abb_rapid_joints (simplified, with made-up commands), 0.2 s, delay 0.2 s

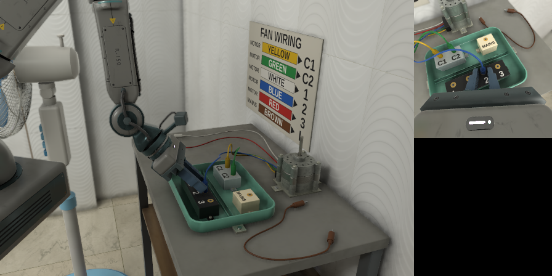R joints 38 39 -22 142 7 -40 20, 255 -411 56, 16 -68 -71, -97 -23 0, 20. Torso joints 552. Base. Camera -452 -597 491, 89 22 -40, 24 -97 0
MoveAbsJ [37.7,39.2,-22.3,141.9,6.8,-40.1,19.5], v10, fine, tool0;
g_MoveTo 20.3;
Set_torso [551.8];
Set_base [0.0,0.0,0.0];

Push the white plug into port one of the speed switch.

MoveAbsJ [30.5,26.1,-26.4,138.6,10.2,-12.9,14.5], v300, fine, tool0;
Set_base [-0.1,0.0,0.0];
